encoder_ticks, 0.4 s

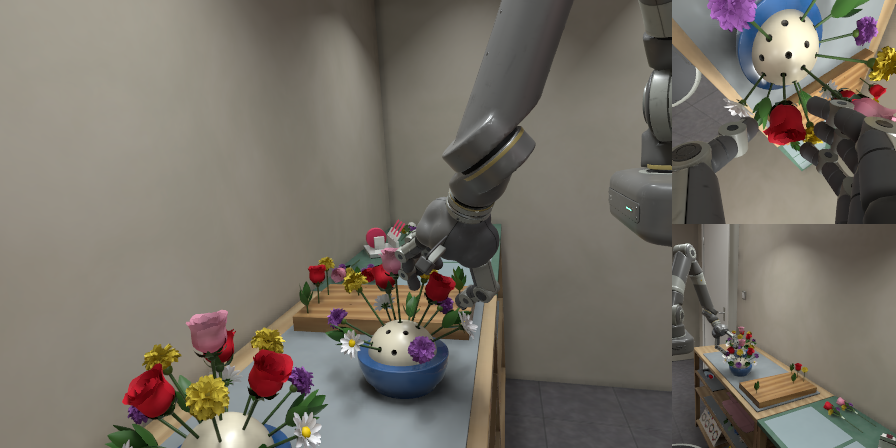R joints -60 31 -20 133 -60 46 100, 429 96 196, 30 -57 -76, 81 -27 52, 64, tips 0 -42 176, 30 33 177, 0 45 178, -30 32 177. Torso joints 864. Base. Camera 321 837 426, 35 -92 -16, -94 -34 -9
1360,2398,1817,3560,1360,2572,3180,64,0,-42,176,30,33,177,0,45,178,-30,32,177,864,0,0,2048

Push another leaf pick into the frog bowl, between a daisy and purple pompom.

1347,2357,1820,3573,1366,2608,3155,54,0,-39,176,30,37,178,0,38,178,-30,38,178,864,0,0,2048
